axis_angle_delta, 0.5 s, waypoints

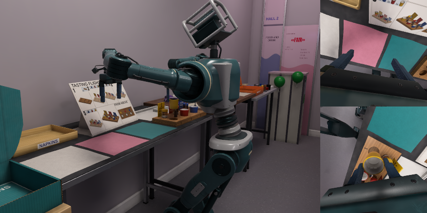R 317 -138 991, -1 0 -100, 82 58 0, 57. L 452 268 1044, 0 0 -100, 0 -100 0, 110. Base. Camera -446 1303 1263, 50 -84 -19, -86 -51 0

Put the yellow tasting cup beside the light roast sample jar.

right position: 0.0 0.0 -5.5; rotation: 0.99 -0.10 0.12 0.1; gripper: 5.4
left position: 0.0 0.0 0.0
base: 0.0 0.0 0.0
